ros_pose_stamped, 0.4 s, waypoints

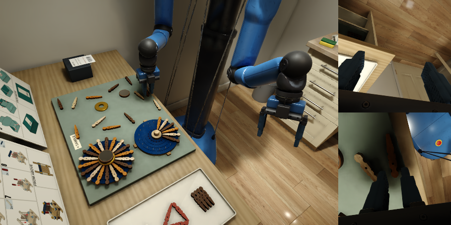R 301 -103 48, 0 0 -100, -88 47 0, 23. L 325 461 201, 29 29 -91, -4 96 29, 94. Base. Camera 873 402 693, -59 -38 -72, -61 79 8
right_pose: {position: {x: 0.3009, y: -0.1031, z: 0.0481}, orientation: {x: -0.516, y: 0.856, z: 0.001, w: 0.003}}
right_gripper: {position: 0.0232}
left_pose: {position: {x: 0.3250, y: 0.4606, z: 0.2010}, orientation: {x: 0.001, y: 0.978, z: 0.147, w: 0.146}}
left_gripper: {position: 0.0940}
base: {forward: 0.0000, left: 0.0000, turn_left: 0.000}

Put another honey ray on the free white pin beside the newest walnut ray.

right_pose: {position: {x: 0.3001, y: -0.1030, z: 0.0324}, orientation: {x: -0.510, y: 0.860, z: 0.000, w: 0.002}}
left_pose: {position: {x: 0.3253, y: 0.4606, z: 0.2009}, orientation: {x: 0.001, y: 0.978, z: 0.147, w: 0.146}}
base: {forward: -0.0001, left: -0.0001, turn_left: 0.000}
